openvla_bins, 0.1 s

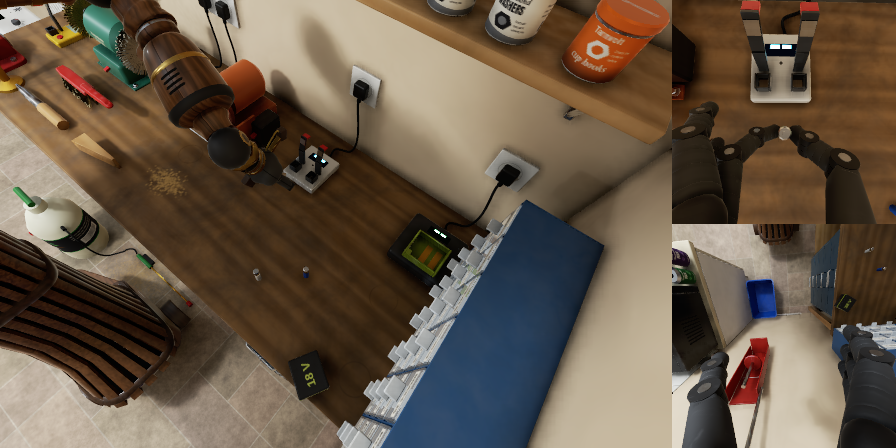R -253 255 46, -7 48 88, 62 -67 41, 126, tips 0 -75 145, 23 74 147, 0 74 147, -23 74 147. L -135 -118 810, 26 9 96, 74 62 -26, 7, tips 0 14 143, 23 -79 144, 0 -11 145, -23 -79 144. Camera 751, 7 -48 -88

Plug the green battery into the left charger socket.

128 128 128 128 128 128 255 128 128 128 128 128 128 128 128 128 128 128 128 131 116 133 130 119 112 0 128 128 128 128 128 128 128 128 128 128 128 128
